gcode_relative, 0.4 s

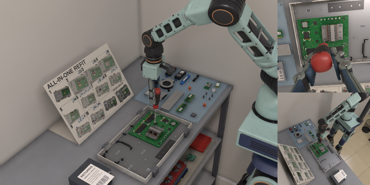R 484 99 192, 1 -2 -100, -18 98 -2, 30. Base. Camera -136 1072 1077, 47 -65 -60, -83 -56 -3

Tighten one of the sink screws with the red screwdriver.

G91 G1 X-0.5 Y0.3 Z0.5 A-0.1 B0.0 C45.9 S21.3
